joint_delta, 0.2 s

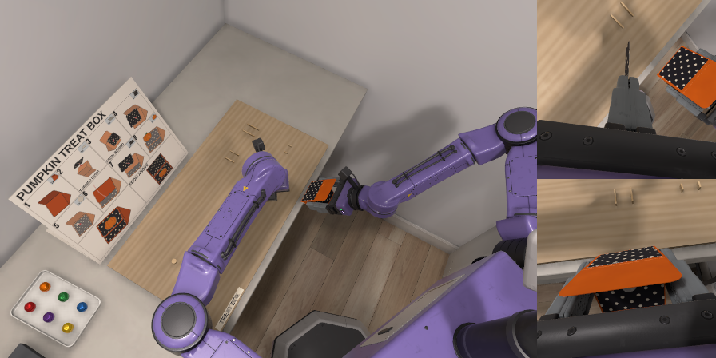R joints 105 49 40 127 -5 48 84, 491 -130 71, 67 32 -67, 48 -88 5, 77. L joints 85 28 91 91 -71 -81 -124, 546 4 160, 15 -32 -94, -52 -83 20, 0. Torso joints 819. Base. Camera 219 327 1074, 34 -32 -88, -56 -83 8

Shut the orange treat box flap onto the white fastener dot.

R500500500501500501500494 L509564510532535521554500 B500500500
